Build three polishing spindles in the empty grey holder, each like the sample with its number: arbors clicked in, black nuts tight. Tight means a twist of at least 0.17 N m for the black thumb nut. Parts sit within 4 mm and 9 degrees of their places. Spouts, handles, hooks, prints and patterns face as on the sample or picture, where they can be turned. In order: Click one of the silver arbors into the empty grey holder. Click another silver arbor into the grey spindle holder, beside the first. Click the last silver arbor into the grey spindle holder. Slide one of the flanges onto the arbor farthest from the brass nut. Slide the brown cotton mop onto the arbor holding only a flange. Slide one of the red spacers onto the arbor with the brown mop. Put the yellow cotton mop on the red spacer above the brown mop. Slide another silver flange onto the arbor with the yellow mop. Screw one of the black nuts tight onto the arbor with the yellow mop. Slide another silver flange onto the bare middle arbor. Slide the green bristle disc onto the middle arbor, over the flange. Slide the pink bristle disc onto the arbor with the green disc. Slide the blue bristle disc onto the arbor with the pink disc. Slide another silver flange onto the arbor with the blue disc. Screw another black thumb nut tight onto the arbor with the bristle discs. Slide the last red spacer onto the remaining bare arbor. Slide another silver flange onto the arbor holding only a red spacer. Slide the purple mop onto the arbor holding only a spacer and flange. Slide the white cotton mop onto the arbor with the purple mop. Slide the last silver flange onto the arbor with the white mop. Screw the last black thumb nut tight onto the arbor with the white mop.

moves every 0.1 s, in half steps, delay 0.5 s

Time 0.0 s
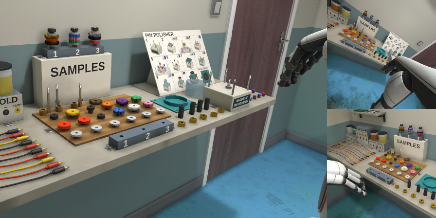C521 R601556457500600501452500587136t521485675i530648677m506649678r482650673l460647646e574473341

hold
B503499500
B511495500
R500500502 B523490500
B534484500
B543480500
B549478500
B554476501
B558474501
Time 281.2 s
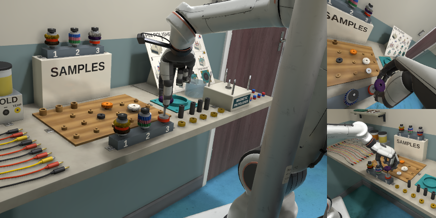C521 R510588506500600501499499600039t521536676i534596678m509597677r485560580l469560572e584507396

R500508500t503522495i498488497
R502506500
R502506500
R502506500
R502508500
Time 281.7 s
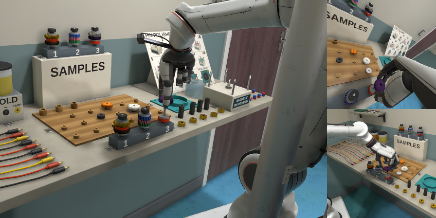C521 R510588506500600501499499600038t521537676i534595678m509597677r486561579l469560572e583507397

R502510500
R500510500
R500508500
R502508500
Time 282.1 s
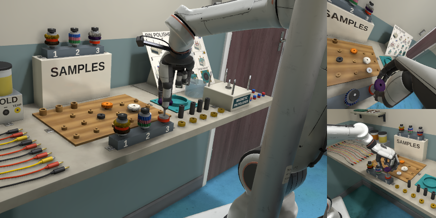C521 R510590506500600501499499600038t522537676i534595678m509596677r486561579l469560572e583507397

R502510500
R500510500
R500510500
R502510500
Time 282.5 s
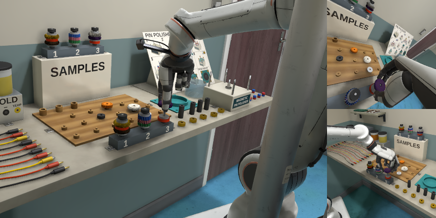C521 R510592506500600501499499600038t522537676i534595678m509596677r486561579l469560572e583507397

R502510498
R502510498
R500510500
R500510500t501521495i498487497
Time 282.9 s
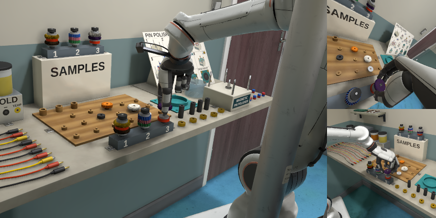C521 R510594506500600501499499600038t522537676i534595678m509596677r486561579l469560572e583506398

R502510500
R502510500
R502508500
R500508500
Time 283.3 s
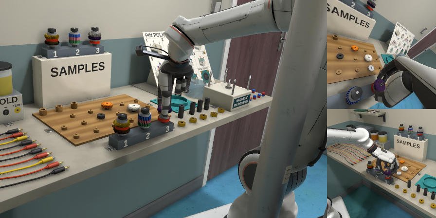C521 R510597506500600501499499600038t522537676i534596678m509597677r486561579l469560572e582506398

R500506500
hold
hold
Rt502516496i499491498m500493498
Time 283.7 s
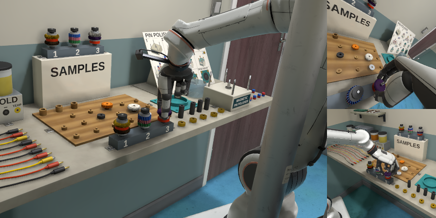C521 R510599506500600501499499600038t521536676i534595678m509597677r486561579l469560572e582506399

R502496500t501506499i500497499m500497499
Rt500499500i500501500m500501500
R502494500t500499500m500501500
R500490500t500498500i499502500m500502500
R498482502t500498500i500502500m500502500
R487470515500498500500t500496500i500506500m500505500r500499502l500499502
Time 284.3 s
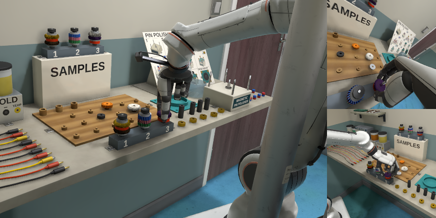C521 R510600506500600501499499600039t521536676i534595678m509597677r486561579l469560572e582506399

R475466532498496500500m500505500r501496505
R457478552498492500500i500503500m500502500r500497509l501497507
R446494568500490500500t500504499r500499506l502496506
R441504575502488500500t498508499r500500504l501498507
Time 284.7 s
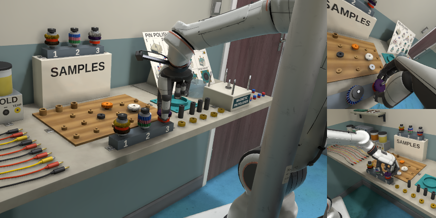C521 R510598506500600501499499600043t521534677i534598678m509599678r486561579l469560572e582506399

R441506575502488502500r500500503l501499505
R439506575502488502500r500500503l500501504
R441508573502490502500t499500500r500500503l501500503
R451518560502492502500t500499500r500500503
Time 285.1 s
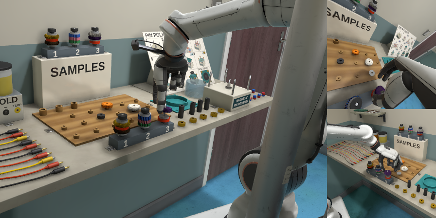C521 R502593514500600500495500600056t523526677i534603678m509603678r486557586l469557577e573505408

R464528545502494502500r500500503
R482530525504496502500
R495524508
R502514500
